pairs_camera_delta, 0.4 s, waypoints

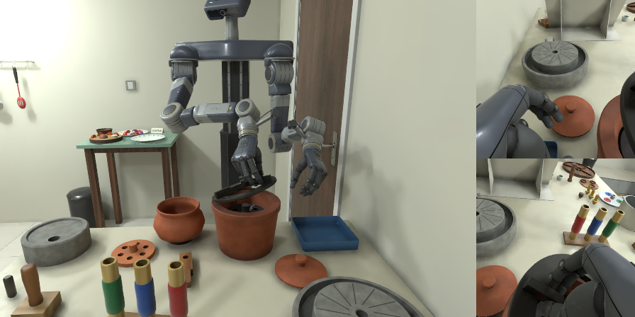R 62 64 862, 34 94 8, -47 24 -85, 6, tips 15 35 124, 24 56 125, 6 57 126, -10 42 56, -22 42 51. L 192 93 912, -50 87 2, -39 -25 89, 44, tips 15 -17 125, 24 -76 125, 6 -76 125, -10 -40 66, -22 -39 59. Base. Camera 1315, -1 -96 -28

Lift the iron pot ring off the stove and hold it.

R: position x=-66 y=-81 z=+14 rotation rx=-12.6 ry=+6.6 rz=-23.2 grip=-6 thumb thumb_x=+3 thumb_y=+24 thumb_z=-10 index index_x=-3 index_y=-11 index_z=-5 middle middle_x=+0 middle_y=-12 middle_z=-6 ring ring_x=+0 ring_y=+0 ring_z=+0 little little_x=+1 little_y=-1 little_z=+1 | L: position x=+0 y=+0 z=+0 grip=+1 middle middle_x=+0 middle_y=+0 middle_z=+0 ring ring_x=+0 ring_y=+0 ring_z=-1 little little_x=+0 little_y=+0 little_z=+0 | base forward=+0 left=+0 turn_left=+0.0
